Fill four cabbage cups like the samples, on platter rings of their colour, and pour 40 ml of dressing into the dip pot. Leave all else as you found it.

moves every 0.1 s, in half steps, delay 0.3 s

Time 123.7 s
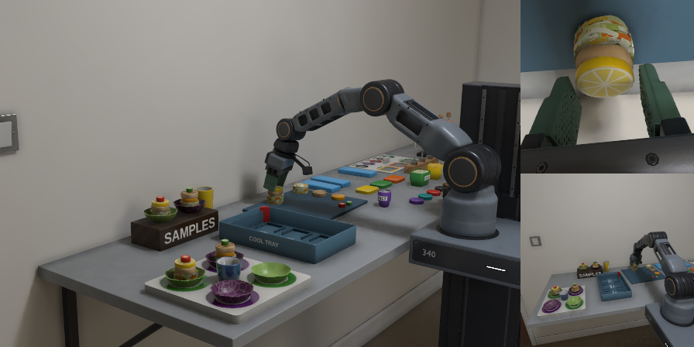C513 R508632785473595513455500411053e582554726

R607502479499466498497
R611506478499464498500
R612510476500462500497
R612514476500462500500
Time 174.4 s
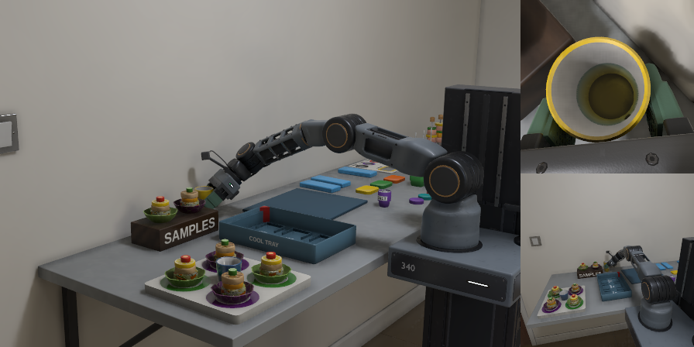C513 R456635743429566476468499595055e554576705

R501410496
R502400488500498500500
R507402469501494498500
R515410446501492496500
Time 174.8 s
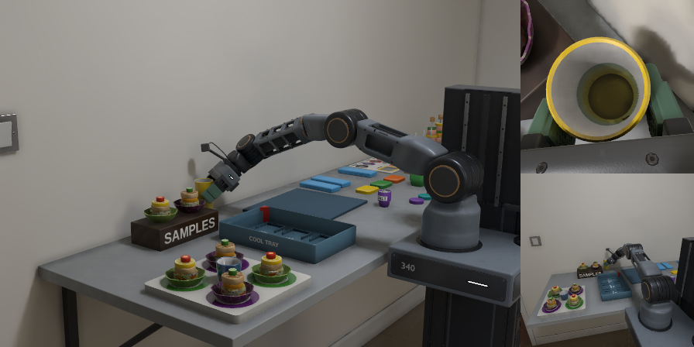C513 R456627743429566476468499595055e555572705

R519422424501490496500
R523438413502488494500
R527460399502486492500
R529480392502484492500
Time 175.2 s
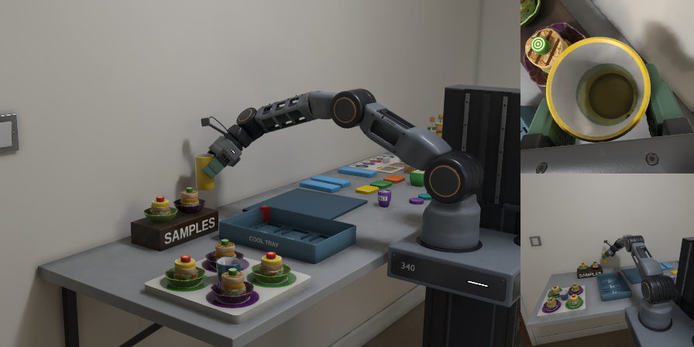C513 R458607735431567474464499593055e558558700

R532496390502484492500
R532504390504484493500
R530510388504484493500
R530512388504484493500
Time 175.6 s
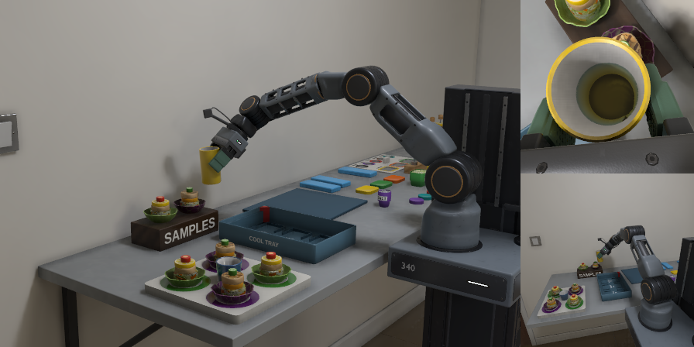C513 R463600713437571468455500589055e564543689

R529516392504484493500
R531516392504484493500
R531516392504484493500
R532516390504484493500
